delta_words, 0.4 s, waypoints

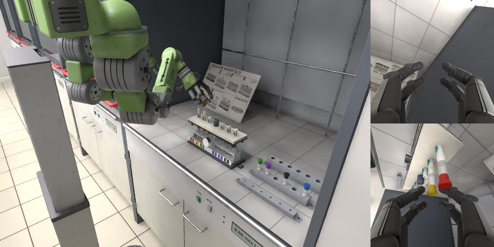R 96 447 1101, 63 74 -22, 35 -2 94, 27, tips 18 -22 146, 18 21 147, -18 20 146, -18 -20 146. L -187 426 1403, 17 91 38, -91 0 41, 36, tips 19 26 147, 18 -26 147, -18 -26 147, -18 26 147. Base. Camera 695, 0 46 89, 100 1 0

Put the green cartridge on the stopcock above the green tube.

R right 26 up 29 near 29 ccw 2 open 1t500500500i500500500m500502501r500499500 L right 0 open 1m500500500r500500500 B500500500
